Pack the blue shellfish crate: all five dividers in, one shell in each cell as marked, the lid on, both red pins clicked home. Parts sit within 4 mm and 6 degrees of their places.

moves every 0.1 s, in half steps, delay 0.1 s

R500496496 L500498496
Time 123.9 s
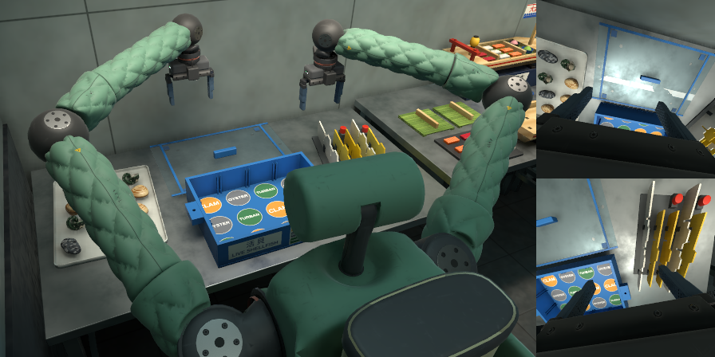C538 R543674564500600500591500541110e659638518 L445674565500600500591500541110e394635450

B500498500
B499492500
R500498498 L500496498 B497483500
B496474500
B495466500
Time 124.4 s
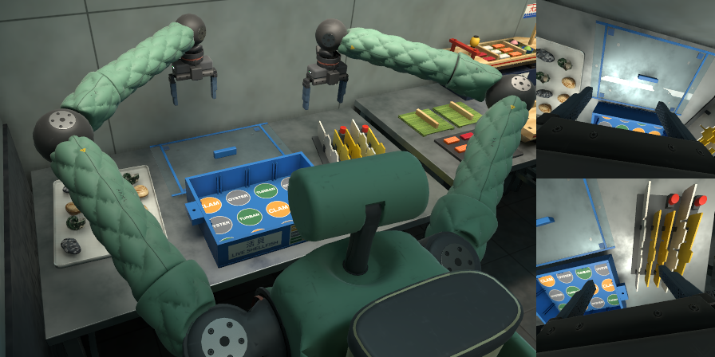C538 R548674565500600500591500541110e665639519 L450674567500600500591500541110e400635452

B495459499
B494452499
B493448499
B492444499
B491441499
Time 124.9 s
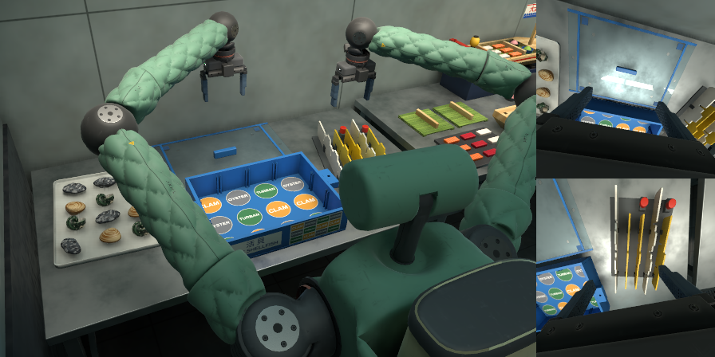C538 R573674573500600500591500541110e690639526 L475674575500600500591500541110e424635459

B491441499
B492441499
B492441499
B492445499
B493449499
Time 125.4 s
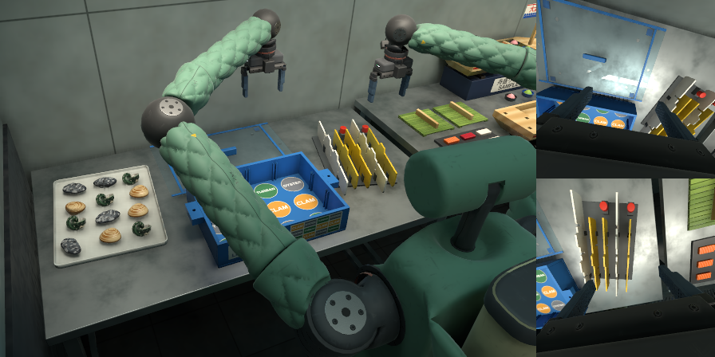C538 R603674581500600500591500541110e718639534 L504674583500600500591500541110e453635468

B494455499
B495462499
B495468500
B497477500
B498486500
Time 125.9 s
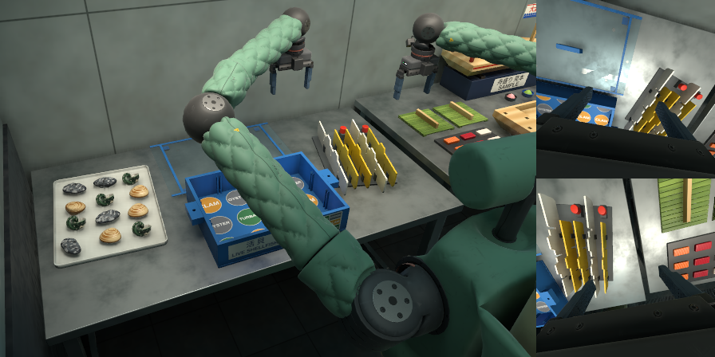C538 R621674586500600500591500541110e736638540 L523674588500600500591500541110e470635473

hold
hold
hold
hold
hold
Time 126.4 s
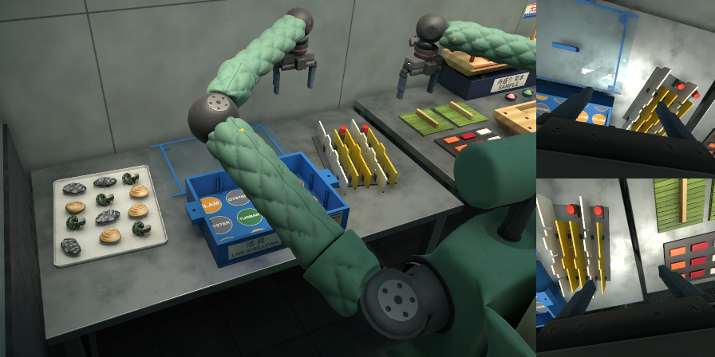C538 R622674586500600500591500541110e738638540 L524674589500600500591500541110e472635474

hold
hold
hold
hold
hold
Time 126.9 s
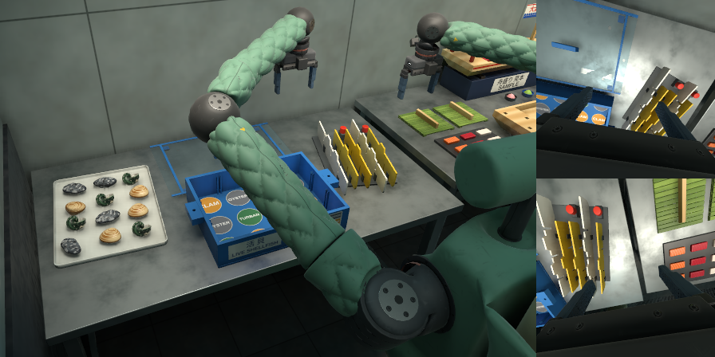C538 R622674586500600500591500541110e738639540 L524674589500600500591500541110e472635474

R479514489500504500460 L479496483
R455532482500510500460 L456496468
R431554473500516500460 L428496453
R418566470500518500460e438502535 L413496446e454512454
R416578468500520500460e434504535 L407492440e451508446
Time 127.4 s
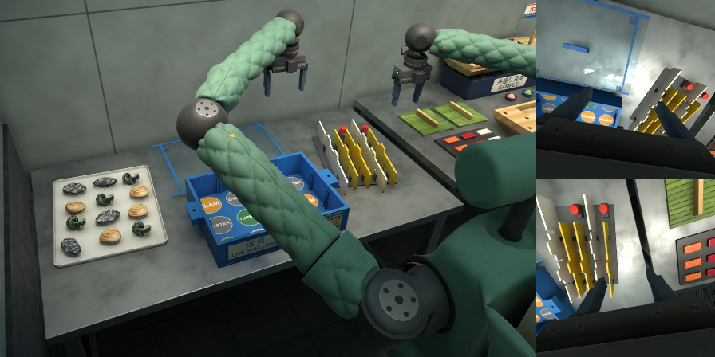C538 R610684582500600499595500532048e730639544 L511674581500600500591500541110e463637464

R420580470502520500480e432510537 L407490438e453510444
R427584471502520500500e432518537 L409492438e453516446
R431586473500518502500e432522537 L407492440e455518446
R447574480500512502500e443522531 L409492440e459518448
R467556488500508500500 L409492440e461518446
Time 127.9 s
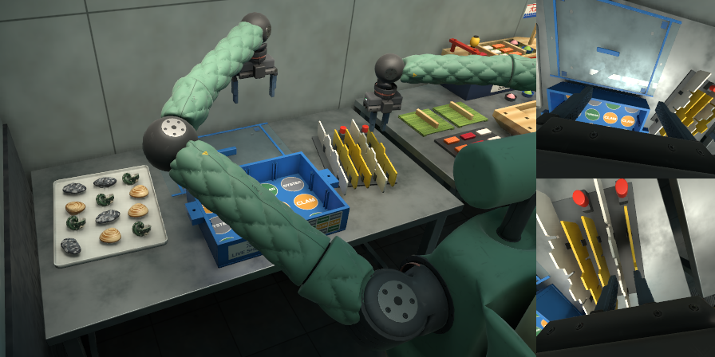C538 R592706576500600500599500516028e716641552 L487672566500600500591500541110e449638447

R486530493 L409492438e465516446
R496508494 L407490438e467518445
L407492438e469520447
L409494440e472520451
L411498442e474522453
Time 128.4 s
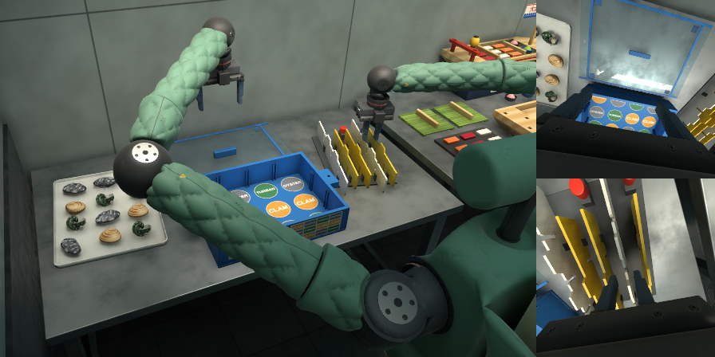C538 R590710575500600500599499515028e714642553 L463671551500600500591500541110e439642429

L413502444e478520455
L432510455
L455512470
L477510485
hold
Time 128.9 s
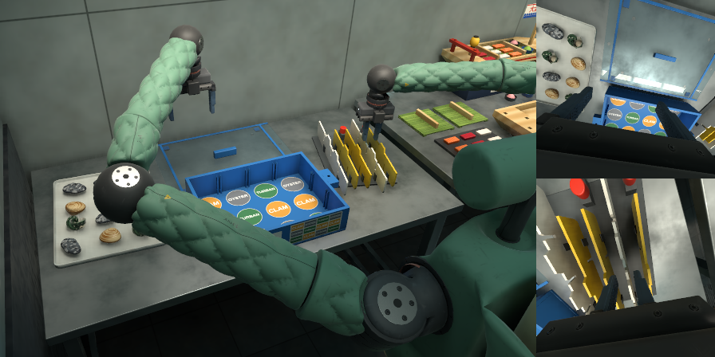C538 R589710575501600500599499515028e714643553 L447674541500600500591500541110e435646418

hold
L504496498
hold
hold
R502496498 L504494498
R504494498 L506492498
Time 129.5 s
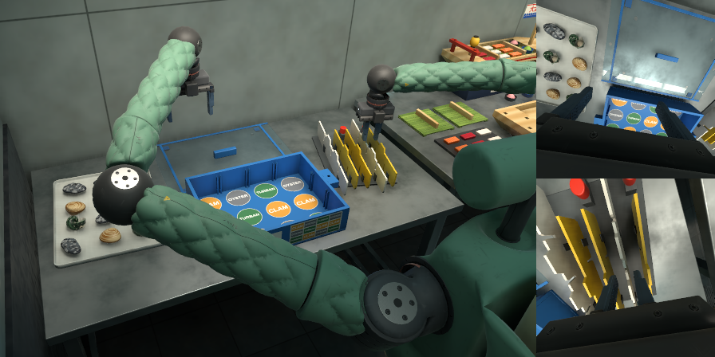C538 R589710575501600500599499515028e714643553 L447674541500600500591500541110e434646418

hold
hold
hold
R502524500500500502500
R502550502
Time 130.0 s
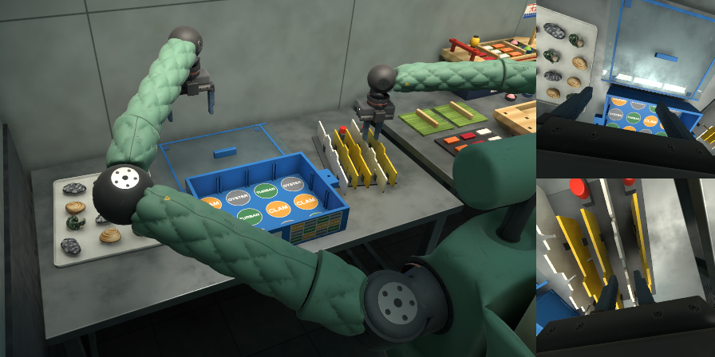C538 R590710575500600500599500515028e714643553 L447674541500600500591500541110e435646418

R504578502e487538517
R504582502e485536517
R502570498e485532515
R502542498500500500472
R502520498
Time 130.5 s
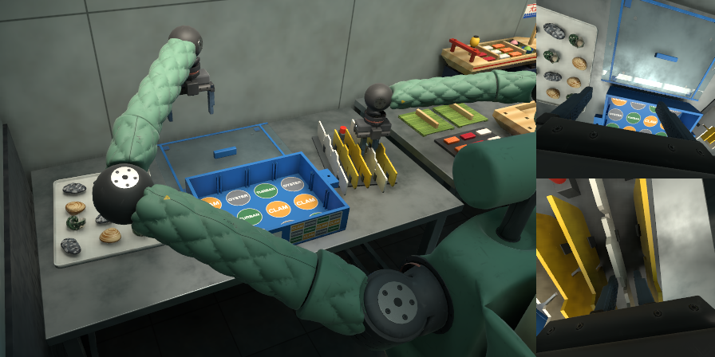C538 R590728576500600500599500515028e713650556 L447674541500600500591500541110e435646418

R502508498
hold
hold
hold
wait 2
R502474500
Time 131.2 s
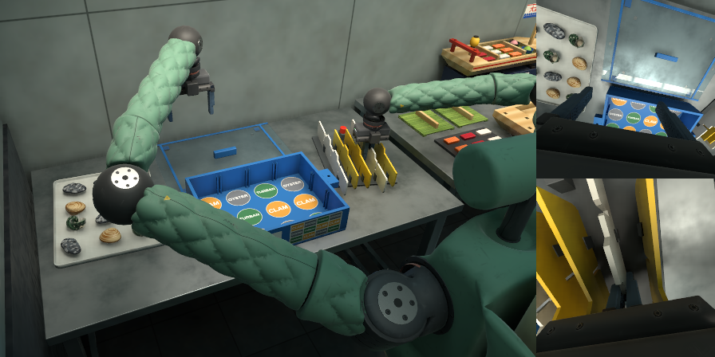C538 R590730575500600500599500515005e713651556 L447674541500600500591500541110e435646418

R502444500
R502410500e498468492
R502390496e496460490
R494382490e486456491
R479392483500502500500e472458495
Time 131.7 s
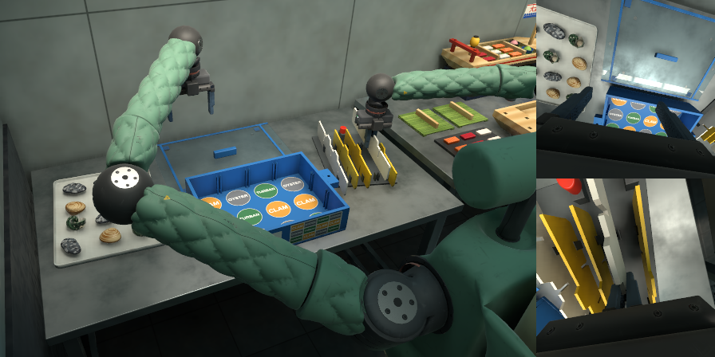C538 R590712575500600500599500515005e714642553 L447674541500600500591500541110e434646418

R450420466500514500500e446460503
R428450451500530500500e422464510
R413474440500538500500e408464510
R409482436500540500500e402466509
R409490434500538502500e400470507
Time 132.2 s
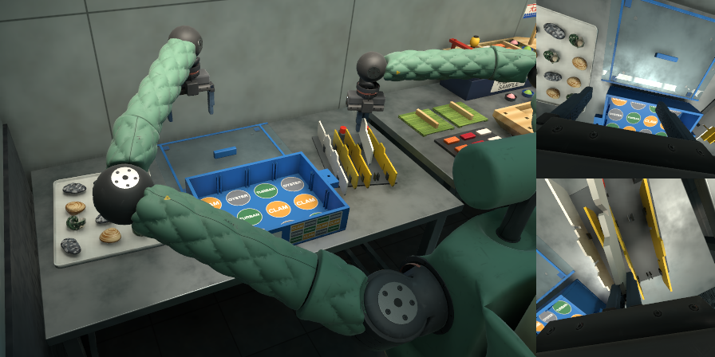C538 R573697565500600500600500493005e697631553 L447674541500600500591500541110e435646418

R411494436500538502500
R411496436500540502500
R409500436500540500500e392480499
R409502436500538500500e390480493
R409504434500538502500e389482489
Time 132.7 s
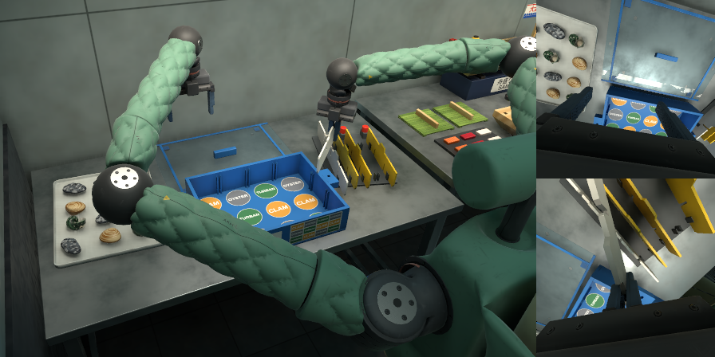C538 R549697549500600500591500459005e671622552 L447674541500600500591500541110e435646418

R411506438500538502500e393488489
R411508438500540502500e389488485
R411510436500540500500e387490479
R413512438500540500500e389496475
R411512438500538502500e389500473
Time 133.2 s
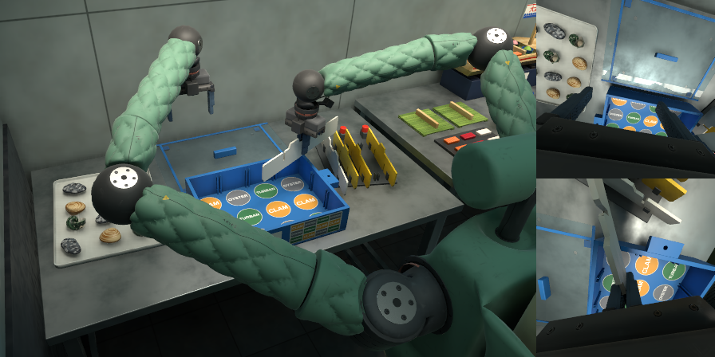C538 R525699533501600500571500430005e645617547 L447674541500600500591500541110e435646418

R413514440500538502500e392500469
R415516440502538502500
R419520442502536502500
R436520451500526500500
R452522464500516500500
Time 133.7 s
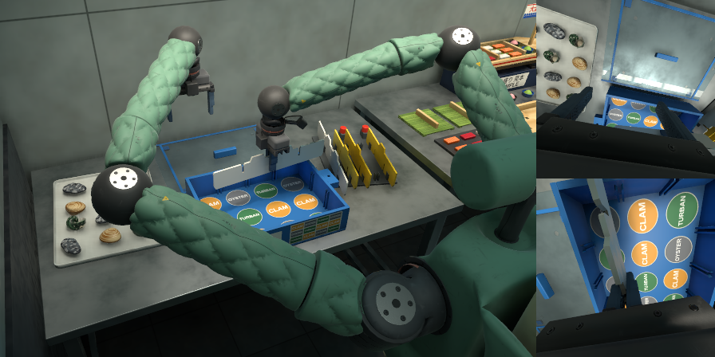C538 R502705518500600501544501410005e621615538 L447674541500600500591500541110e435645418

R477512483500506502500
R496502494
hold
hold
R502510498
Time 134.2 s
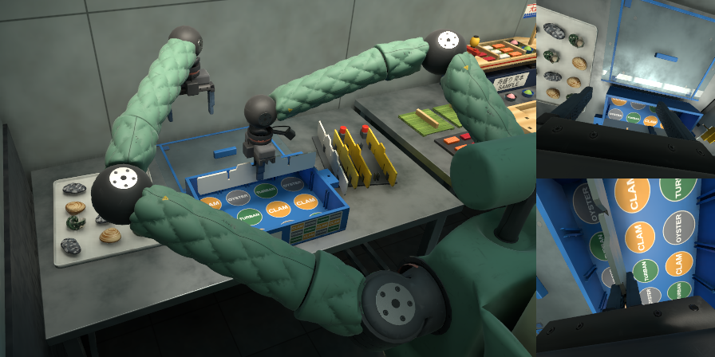C538 R498707515500600500540501409005e618616537 L447674541500600500591500541110e435645418

R500524498
R502530498
R504528498e480524505
R504538500e478526505
R502552500
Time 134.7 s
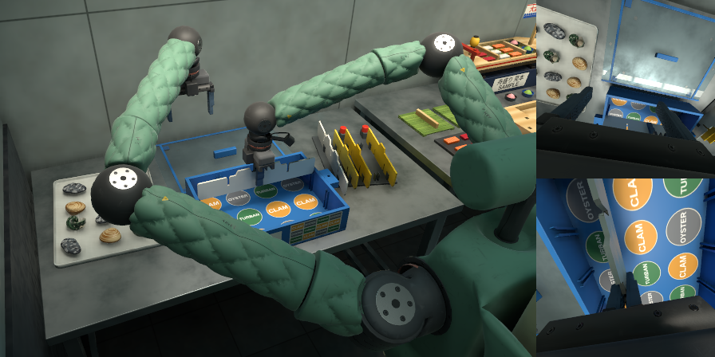C538 R498713514499600500540500409005e617619538 L447674541500600500591500541110e435645418

R502562498
R502558498
R504546500
R504530500
R504512498
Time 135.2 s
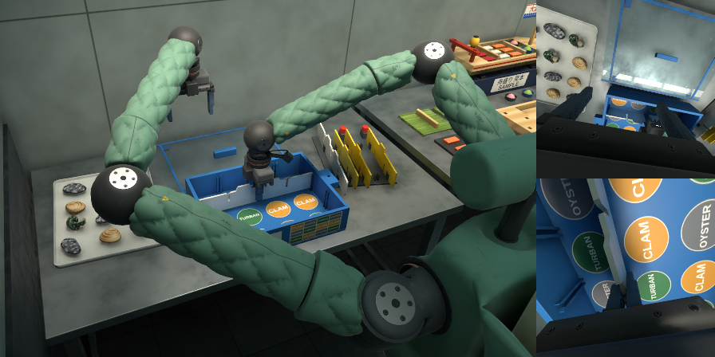C538 R497728514500600500541500409005e613625539 L447674541500600500591500541110e435645418

R502506498500500500523
hold
hold
hold
hold
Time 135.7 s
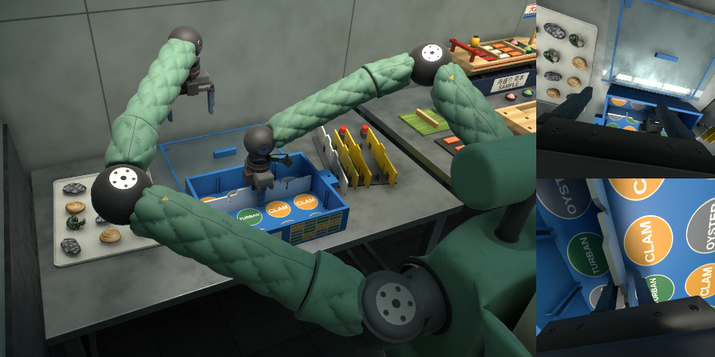C538 R498730514500600500541500409028e612626540 L447674541500600500591500541110e435645418

L504496498
hold
hold
hold
R502470498
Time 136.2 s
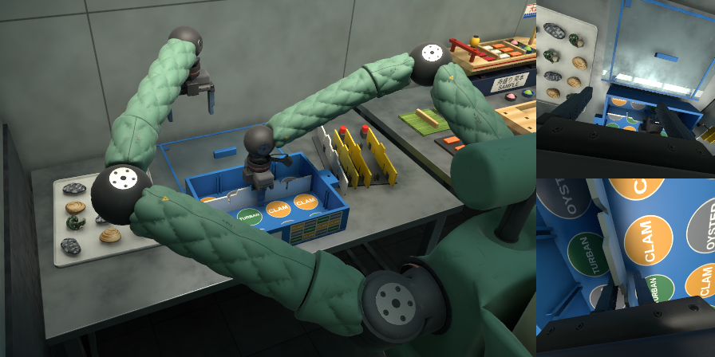C538 R498730514500600500541500409028e612626540 L447674541500600500591500541110e435645418

R502438498e504484494
R504406500e510472490
R504392500e513468487
R506380502e517466487
R510386508500498500500e520470491
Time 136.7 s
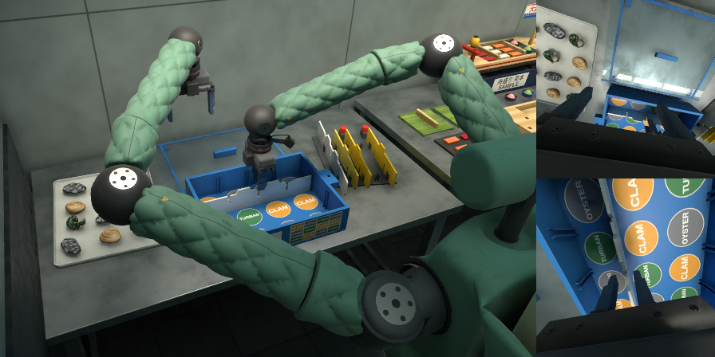C538 R498708515500600501541501409028e618616536 L447674541500600500591500541110e435645418

R529414525500486500500e532488508
R550444544500474500500e547506526
R565472557500466500500e556522537
R567486561500460500500e558530541
R565496557500460500500e554534540
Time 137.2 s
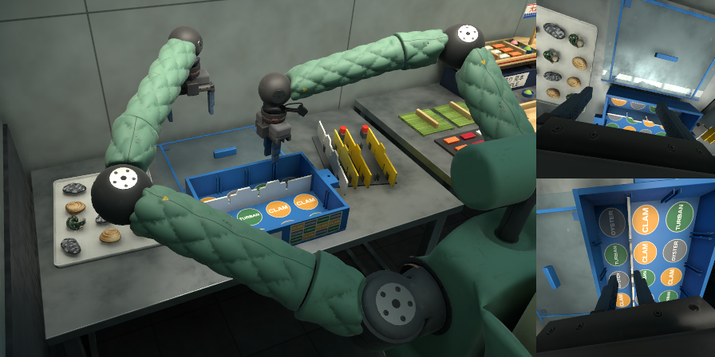C538 R509695526500600501560501420028e633614542 L447674541500600500591500541110e435645418

R565500557500460500500e556536539
R567502557500460498500e556538537
R567504559500460498500e556540535
R567510559500460500500e556542533
R563512557500462500500e553540530
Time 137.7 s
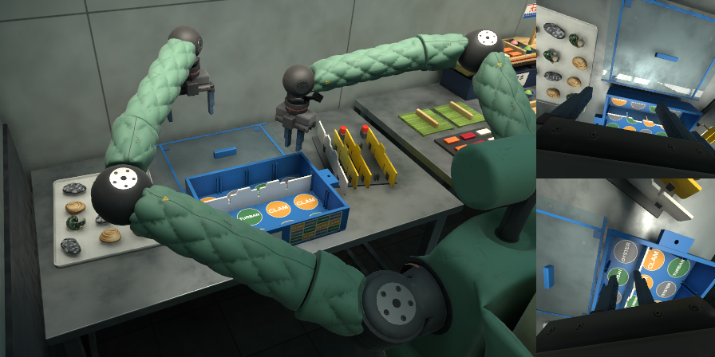C538 R526697541500600500585500447028e652621550 L447674541500600500591500541110e435645418

R563512555500462500500e551540528
R563512555500460500500e551542526
R563514555500460500500e551542524
R563516557500460500500e549542522
R563518555500462500500
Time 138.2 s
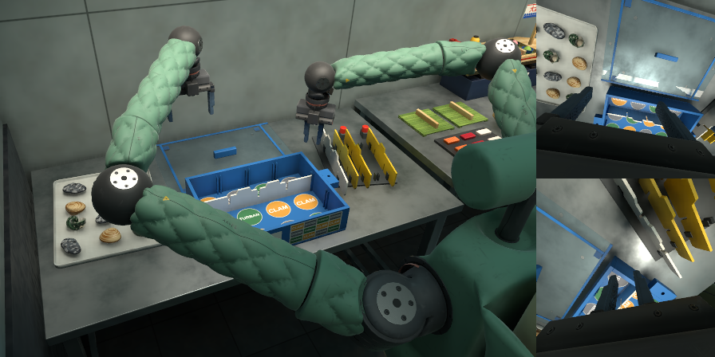C538 R540700554499600500597501476028e665628555 L447674541500600500591500541110e435646418

R563522553502462500500
R563524553502460500500
R558524551500462498500
R548526544500472498500e529534511
R536526532500484500500e518526507
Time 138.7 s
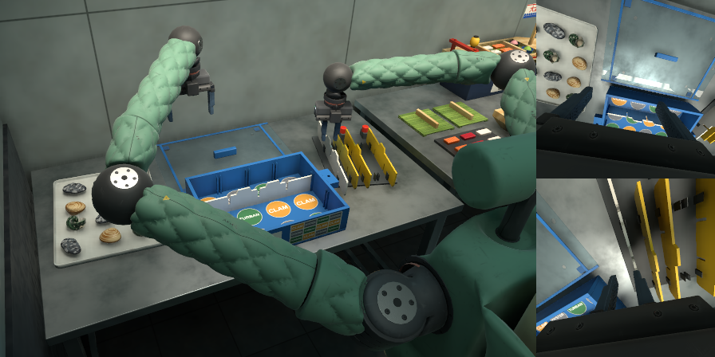C538 R555707568500600500599500510028e680637558 L447674541500600500591500541110e435645418

R521516515
R510506506500498500500
hold
hold
R502522498
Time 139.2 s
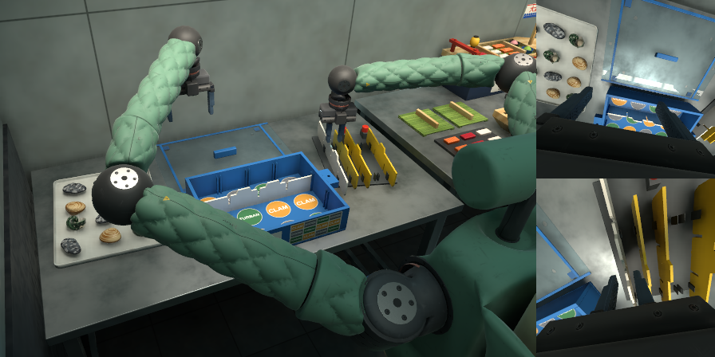C538 R559710571500600500599500515028e684640559 L447674541500600500591500541110e435646418

R504548498
R504576498
R502580498e483542515
R502568496
R502540498502500500472
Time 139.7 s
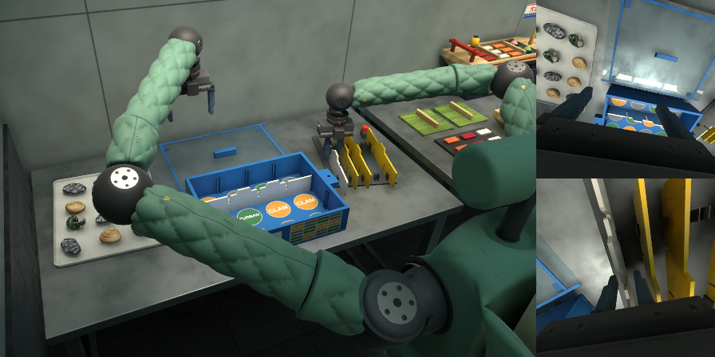C538 R559727571500600500599500515028e683647561 L447674541500600500591500541110e435646418

R502522498
hold
R504500500
hold
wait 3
R502474500
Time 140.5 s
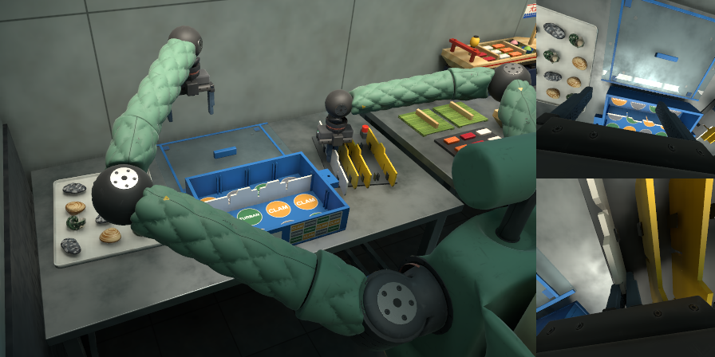C538 R559730571500600500599500515005e683649562 L447674541500600500591500541110e435646418

R502444500
R502408500e498466490
R504390496e495460488
R497382488e489456486
R489394478498504500500e479458487
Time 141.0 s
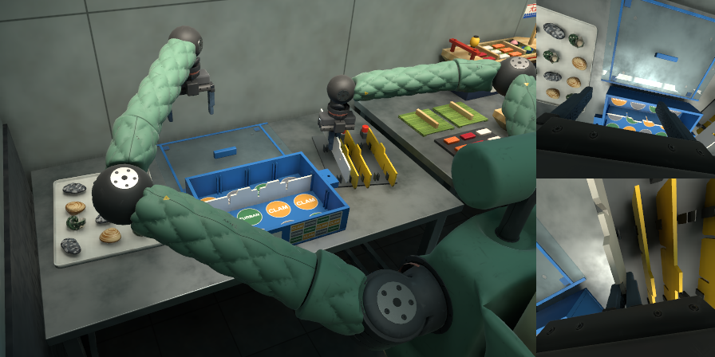C538 R559715571500600501599500515005e684642560 L447674541500600500591500541110e435646418

R474420457500516500500
R461450438500530500500
R454472426500536500500
R452482424500538500500
R450490418500540500500e433474489
